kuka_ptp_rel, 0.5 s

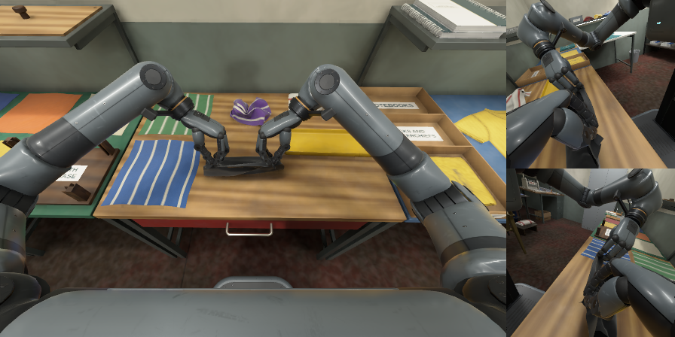R joints 39 41 -28 112 97 -93 -16, 444 -54 886, -38 1 -92, 5 100 -2, 0, tips 17 44 121, 24 57 124, 6 56 124, -13 53 121. L joints 42 58 -34 113 110 -85 -24, 443 110 887, -38 0 -93, -5 100 2, 0, tips 17 -44 121, 24 -56 124, 6 -56 124, -13 -52 121. Torso joints 561. Base. Head 0 55. Camera 122 0 1305, 57 0 -82, 0 -100 0

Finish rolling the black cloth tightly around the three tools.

R: PTP_REL {A1 9.70, A2 -6.65, A3 -2.37, A4 -22.35, A5 4.79, A6 -6.45, A7 -2.22}
L: PTP_REL {A1 9.18, A2 -10.05, A3 -4.08, A4 -22.49, A5 3.32, A6 -9.81, A7 -0.94}
